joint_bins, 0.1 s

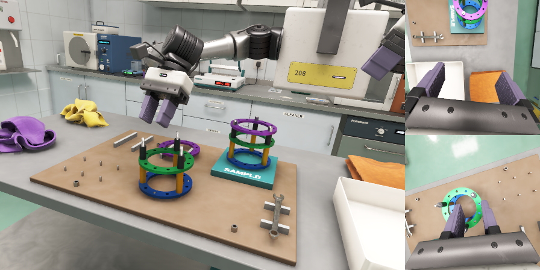R joints 64 57 -61 105 -128 79 51, 601 -344 161, 55 -7 -83, -12 -99 1, 32. L joints 76 31 -52 115 -80 97 -18, 435 64 296, -7 -45 -89, -98 19 -2, 94. Torso joints 339. Camera 1055 -87 317, -89 -29 -34, -34 94 8

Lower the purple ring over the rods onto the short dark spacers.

130 133 124 143 131 140 148 87 129 128 128 127 128 128 128 255 127
